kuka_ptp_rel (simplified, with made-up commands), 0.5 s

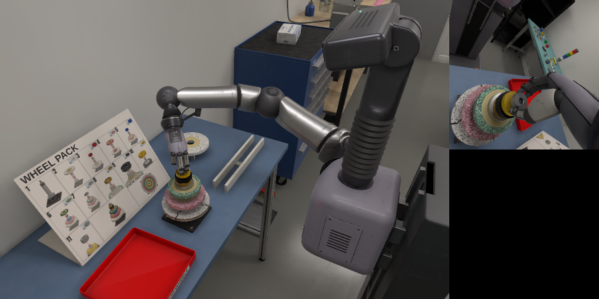R joints 105 23 78 59 -39 -96 -95, 511 -33 203, 0 0 -100, -68 74 0, 22, tips 14 23 104, 20 57 105, 4 58 105, -9 36 47. Torso joints 726. Base. Camera 49 566 806, 38 -71 -59, -88 -47 0

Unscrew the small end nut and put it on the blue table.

PTP_REL {A1 -0.76, A2 -2.54, A3 0.97, A4 -3.58, A5 -1.46, A6 -4.58, A7 -5.57}
GRIP(7.3)
